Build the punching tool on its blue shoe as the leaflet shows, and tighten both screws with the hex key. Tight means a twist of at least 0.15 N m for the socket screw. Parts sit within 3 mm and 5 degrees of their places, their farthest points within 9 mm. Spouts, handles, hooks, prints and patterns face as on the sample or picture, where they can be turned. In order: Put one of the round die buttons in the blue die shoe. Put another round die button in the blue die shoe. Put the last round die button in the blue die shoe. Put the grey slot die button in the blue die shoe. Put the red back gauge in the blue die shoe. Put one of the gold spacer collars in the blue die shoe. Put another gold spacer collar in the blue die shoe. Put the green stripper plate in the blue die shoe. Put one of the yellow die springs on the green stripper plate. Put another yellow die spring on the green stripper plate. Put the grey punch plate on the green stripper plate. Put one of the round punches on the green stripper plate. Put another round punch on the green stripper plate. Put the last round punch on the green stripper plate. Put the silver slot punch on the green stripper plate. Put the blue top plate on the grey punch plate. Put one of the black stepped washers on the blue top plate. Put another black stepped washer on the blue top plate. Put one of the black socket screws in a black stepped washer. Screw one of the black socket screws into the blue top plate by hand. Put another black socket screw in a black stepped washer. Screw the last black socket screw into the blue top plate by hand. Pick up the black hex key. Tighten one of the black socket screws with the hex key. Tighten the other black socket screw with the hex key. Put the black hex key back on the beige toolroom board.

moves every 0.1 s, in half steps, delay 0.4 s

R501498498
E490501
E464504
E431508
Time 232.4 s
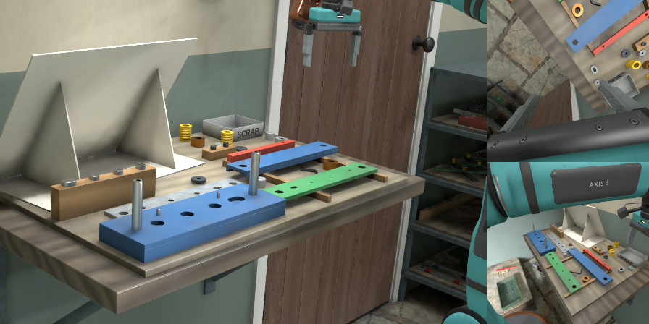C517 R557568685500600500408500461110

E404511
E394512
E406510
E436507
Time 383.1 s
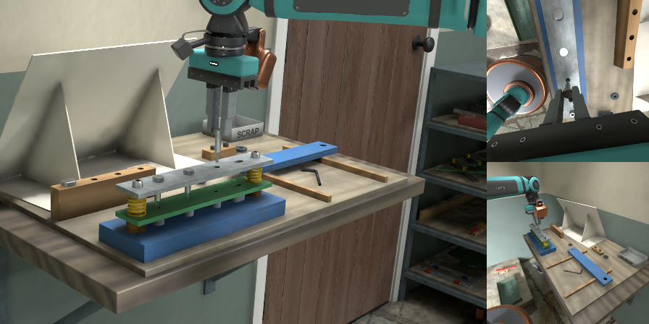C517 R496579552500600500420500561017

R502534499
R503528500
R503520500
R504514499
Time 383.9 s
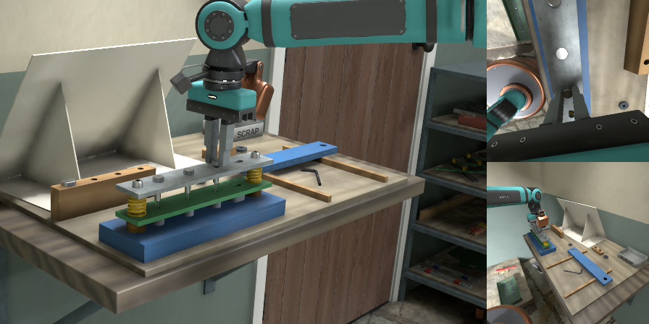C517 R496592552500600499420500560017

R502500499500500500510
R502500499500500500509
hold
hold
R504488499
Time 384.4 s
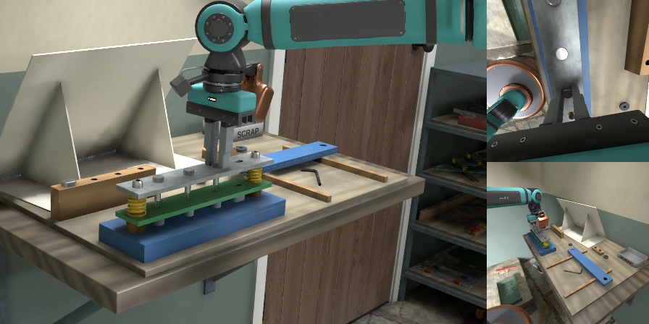C517 R496592552500600499420500560024

R504474499
R497454500
R486438498
R459446496501502502500
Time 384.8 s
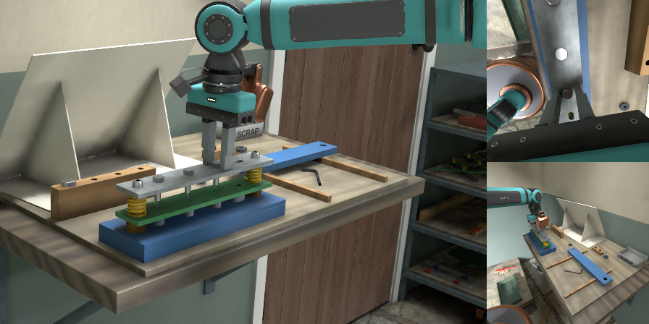C517 R496592552500600499420500560026

R422476494501504502500
R393508492500504500506
R380526492500506500500
R379532492500506500500
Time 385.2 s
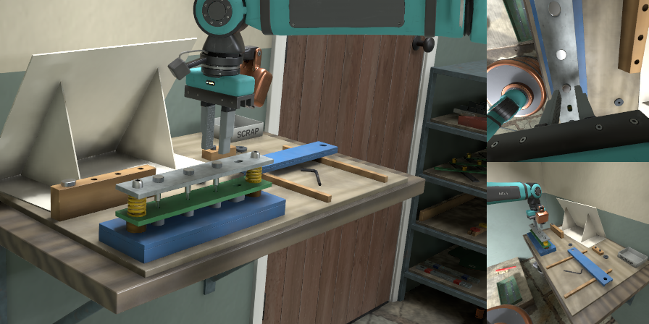C517 R493583552500600500421500561026

R382534490500506500500
R380534490500506500500
R380534491
R383534492500506503500
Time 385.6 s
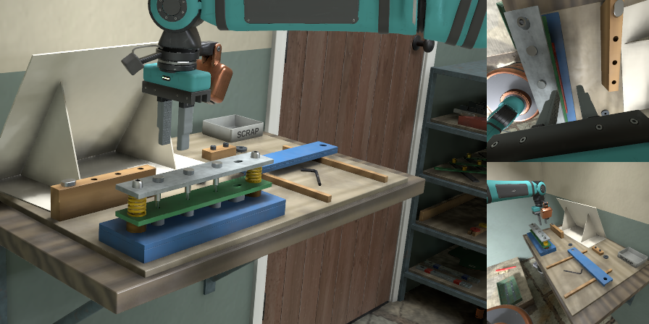C517 R472586551500600500423500564032

R390532492500506503500
R411526493
R437516495
R465508497500502500500
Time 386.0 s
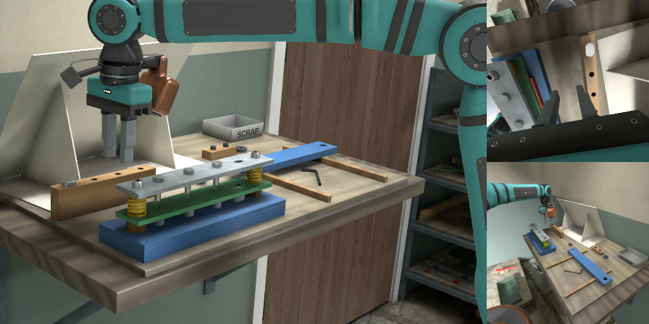C517 R449593549501600500425500566032

hold
hold
hold
hold
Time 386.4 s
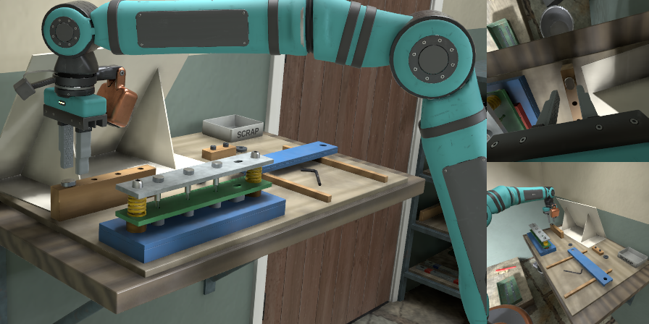C517 R435597548500600500426500568032

hold
R501510499
R500520497
R500528497
R502524496
R503514497
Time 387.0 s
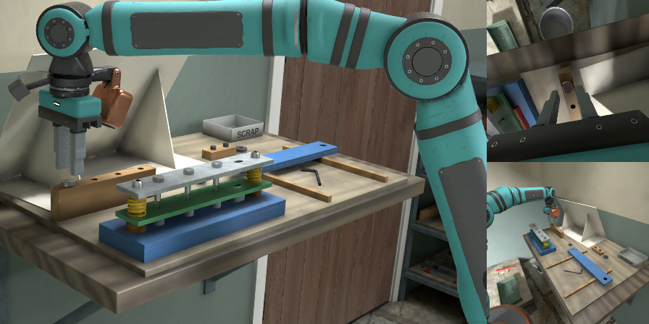C517 R435598548500600500427500568032

hold
hold
R501498499501498501468
hold
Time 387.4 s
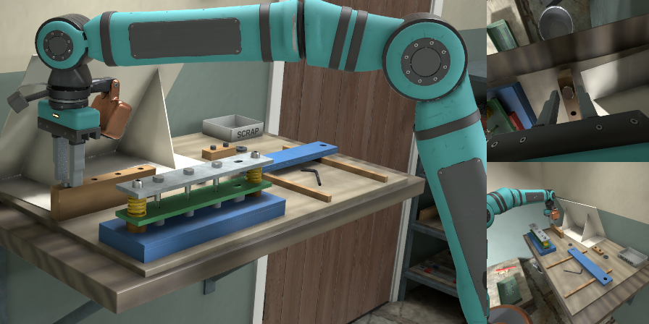C517 R435603548500600500427500568032

hold
hold
hold
hold
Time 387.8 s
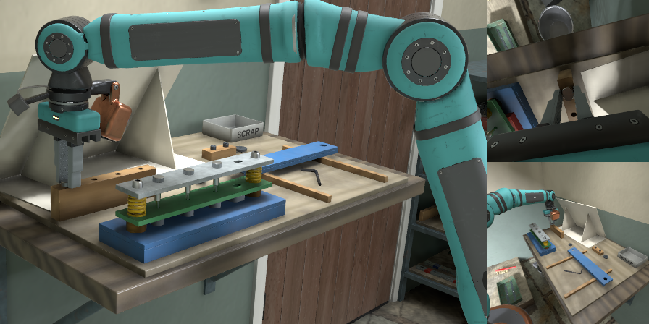C517 R434603548500600500426500567017

R503480500
R503462500
R503440500
R503428497
R503422497
R504418499
R513418502
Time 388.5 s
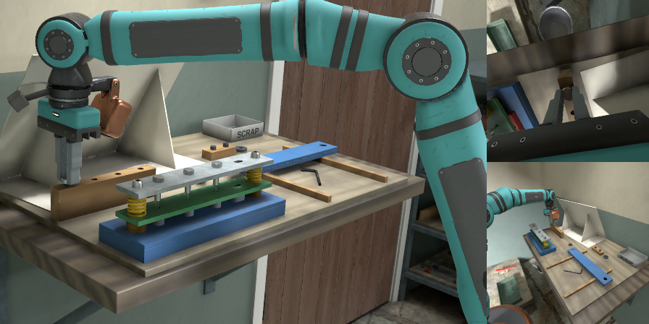C517 R434599548500600501426500567017

R528422504
R562438511
R597456517
R619474521
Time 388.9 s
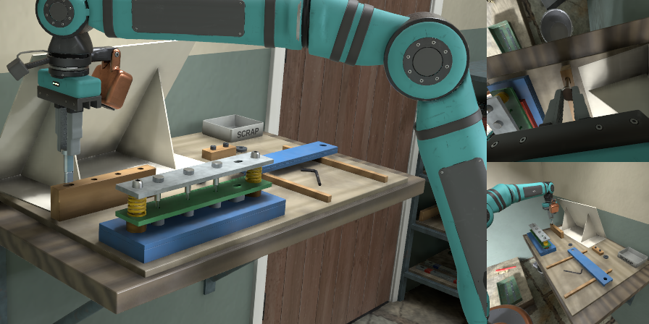C517 R435586548500600501426499567017

R626482523
R626488522
R625490524
R626490523
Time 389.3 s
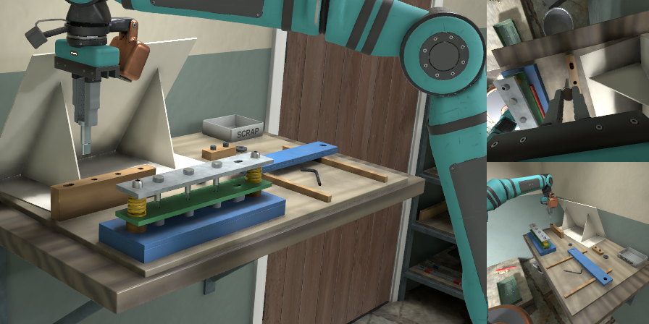C517 R447576550500600500426499567017

R626490523499502499500
R628488524
R625490524
R618498521
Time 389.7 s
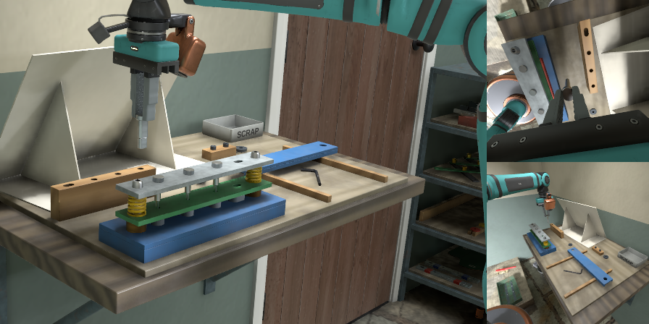C517 R470574555499600500426499567017

R604510518
R572520512
R542524507
hold
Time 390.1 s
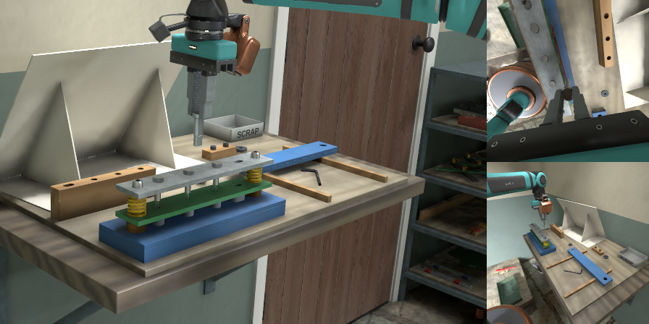C517 R493573559500600499427500568017

R507506499
hold
hold
hold
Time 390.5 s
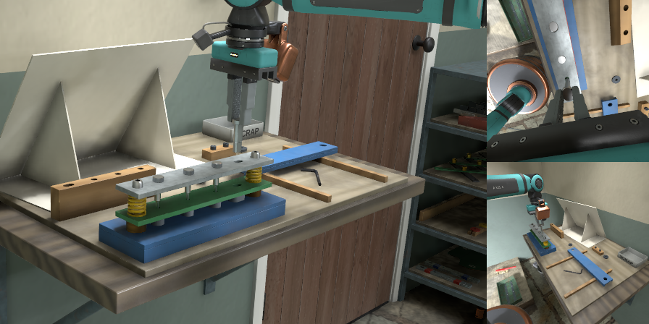C517 R505577562500600499427500568017

R503512500
R503526500
R501536499
R501536499501500501500
R501538499
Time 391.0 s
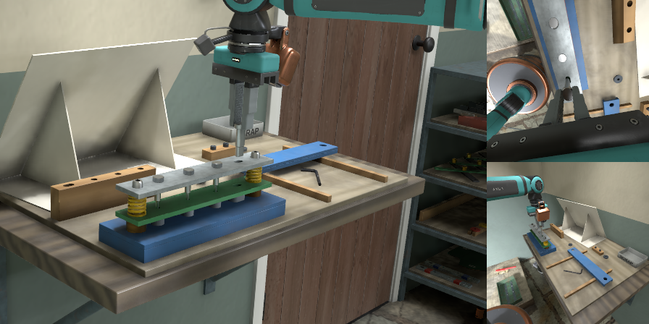C517 R505577562500600500427500568017

R503536500
R503534500
R501528499
R503520497
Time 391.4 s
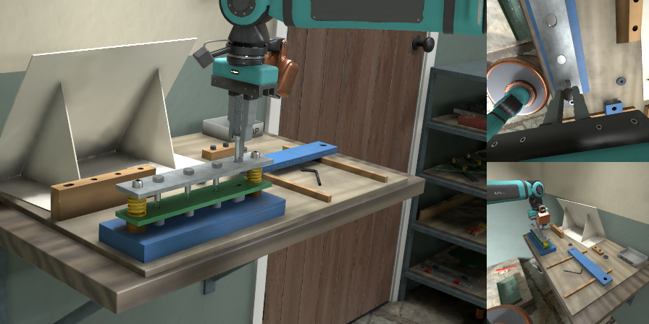C517 R505584562500600500427500568017

R503514497
hold
hold
hold
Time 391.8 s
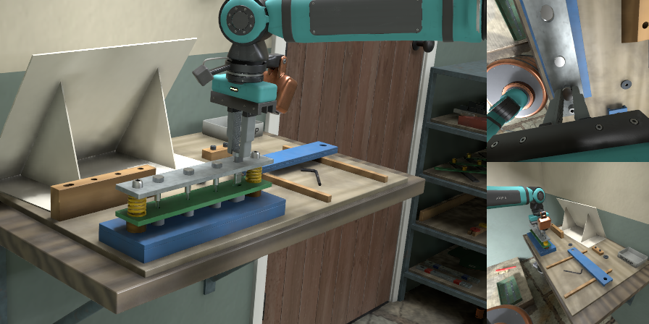C517 R505591562500600500427500568017

R503498500500500500510
R503498500500500500509
hold
hold
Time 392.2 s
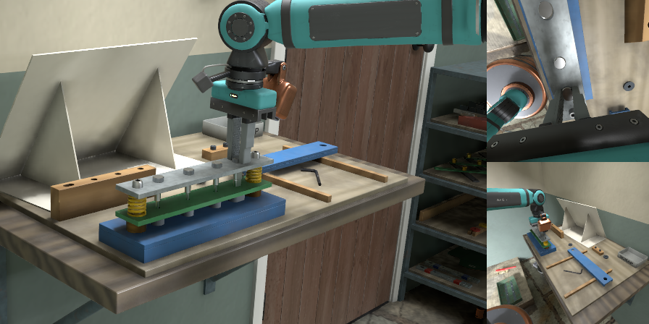C517 R505592562500600500427500568017

R501490499
R501476499
R503456503
R507436510
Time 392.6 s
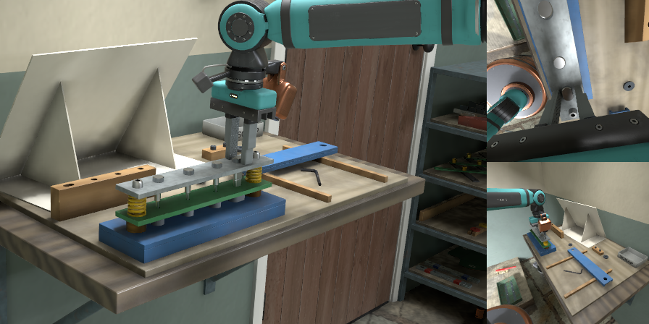C517 R505592562500600500427500568026

R516438535
R527458567
R536484595500500500540
R541502609500500500540
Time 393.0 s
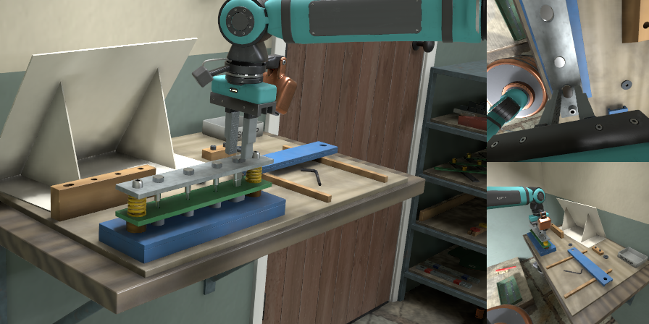C517 R505587562500600500427500568026

R543508611500500500539
R542512613
R542514613
R542514613
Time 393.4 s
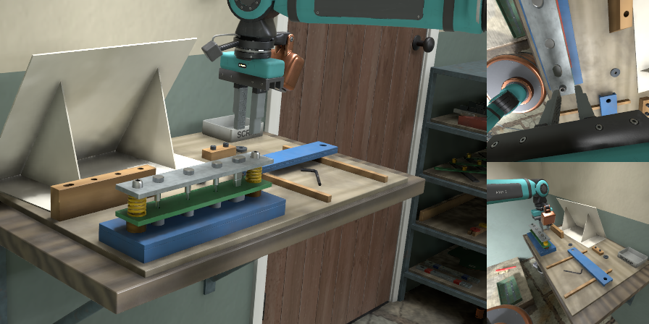C517 R510581575500600500427500568042

R542514613
R542512613
R542514613
R542514613
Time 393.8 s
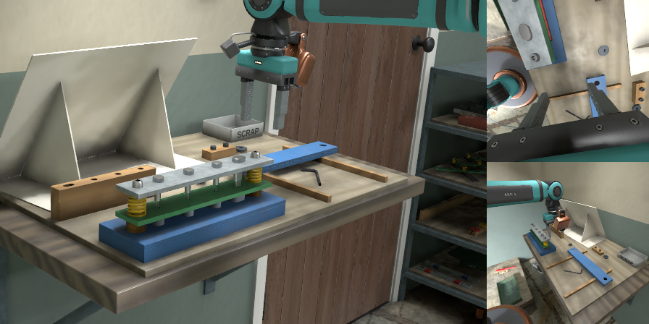C517 R517583596500600499426501568070

R541514609
R539512603
R531510583
R522506559
